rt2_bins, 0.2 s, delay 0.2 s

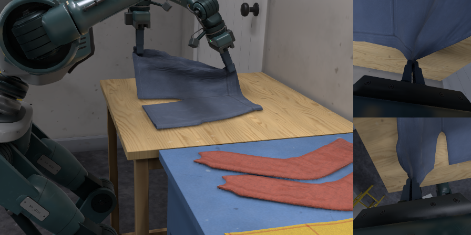R 305 122 937, 0 1 -100, 9 -100 -1, 3. L 589 85 881, 42 4 -91, -9 100 0, 5. Base. Camera 191 -1270 1212, 16 93 -34, 99 -16 2

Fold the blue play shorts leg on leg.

0 130 108 139 128 128 128 254 129 118 135 128 127 126 250 128 128 128
